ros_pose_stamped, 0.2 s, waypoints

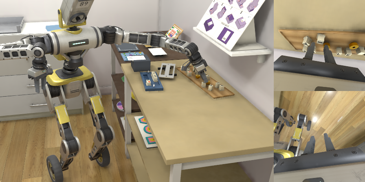R 270 -282 103, -12 -6 -99, 47 -88 0, 30. L 524 590 53, 20 42 -88, -90 44 0, 30. Base. Camera 1723 -636 792, -76 48 -44, 53 85 1
right_pose: {position: {x: 0.2700, y: -0.2825, z: 0.1028}, orientation: {x: 0.968, y: 0.244, z: -0.064, w: 0.015}}
right_gripper: {position: 0.0299}
left_pose: {position: {x: 0.5244, y: 0.5896, z: 0.0531}, orientation: {x: -0.515, y: 0.823, z: 0.129, w: 0.204}}
left_gripper: {position: 0.0299}
base: {forward: 0.0000, left: 0.0000, turn_left: 0.000}

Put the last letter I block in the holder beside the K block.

right_pose: {position: {x: 0.2702, y: -0.2819, z: 0.1028}, orientation: {x: 0.968, y: 0.244, z: -0.064, w: 0.015}}
left_pose: {position: {x: 0.5247, y: 0.5901, z: 0.0310}, orientation: {x: -0.510, y: 0.826, z: 0.128, w: 0.204}}
base: {forward: 0.0000, left: 0.0000, turn_left: 0.001}
